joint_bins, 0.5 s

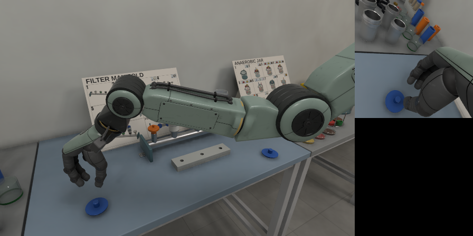R joints -35 42 61 -11 -67 17, 711 431 105, 0 0 -100, 94 33 0, 27, tips 19 33 149, 31 79 150, 8 80 150, -13 49 80. Torso joints 662. Camera 293 628 473, 53 -73 -43, -81 -58 0

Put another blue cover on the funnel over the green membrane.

128 127 95 124 161 135 60 128 128 128 128 128 128 128 128 128 128 128 128 128
